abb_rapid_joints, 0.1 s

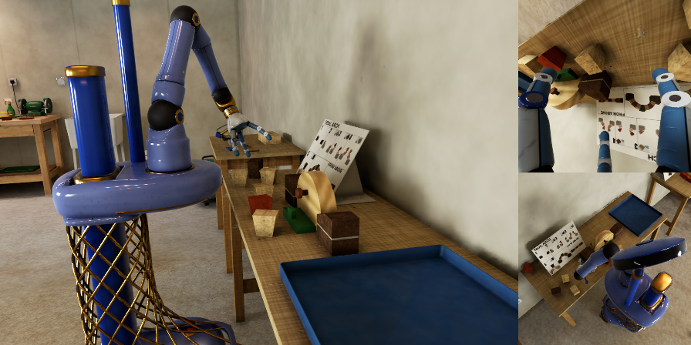R joints -58 20 -3 126 -44 51 52, 361 194 189, 39 -41 -82, 78 62 6, 142, tips 0 -82 147, 71 41 147, -71 41 147. Torso joints 584. Base. Camera 134 -1241 453, 17 96 -24, 98 -18 -3
MoveAbsJ [-57.8,20.3,-2.5,126.4,-44.5,50.7,52.1], vmax, fine, tool0;
g_MoveTo 142.1;
Set_thumb [0.0,-81.9,146.7];
Set_index [70.8,40.8,146.7];
Set_middle [-70.8,40.8,146.7];
Set_torso [583.6];
Set_base [0.0,0.0,0.0];

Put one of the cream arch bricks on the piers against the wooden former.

MoveAbsJ [-61.4,16.3,-2.1,124.3,-40.3,44.6,71.6], vmax, fine, tool0;
Set_thumb [0.0,-81.8,146.7];
Set_index [70.7,40.7,146.8];
Set_middle [-70.7,40.7,146.8];
